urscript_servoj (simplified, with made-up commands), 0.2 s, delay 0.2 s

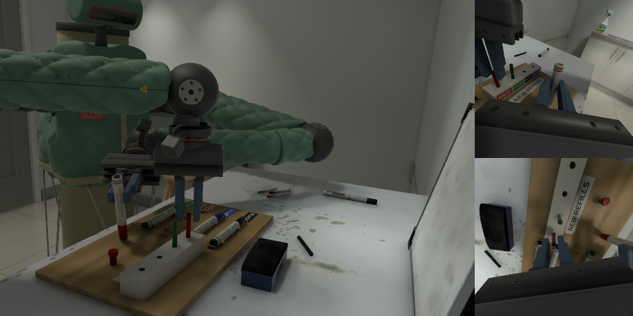R joints 96 23 -93 92 95 -89 94, 803 38 88, 0 0 -100, -42 -91 0, 16. L joints 77 35 -88 129 4 -68 -98, 724 -62 107, 87 -42 -24, -44 -90 0, 15. Torso joints 454. Base. Camera 1359 -172 320, -86 46 -22, 46 89 5
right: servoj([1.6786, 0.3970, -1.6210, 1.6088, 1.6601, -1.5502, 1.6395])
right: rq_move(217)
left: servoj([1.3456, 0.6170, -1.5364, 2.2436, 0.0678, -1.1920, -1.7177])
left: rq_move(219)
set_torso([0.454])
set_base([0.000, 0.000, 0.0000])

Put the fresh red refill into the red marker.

right: servoj([1.6790, 0.3963, -1.6209, 1.6077, 1.6611, -1.5514, 1.6392])
right: rq_move(226)
left: rq_move(254)
set_base([0.000, 0.000, 0.0002])
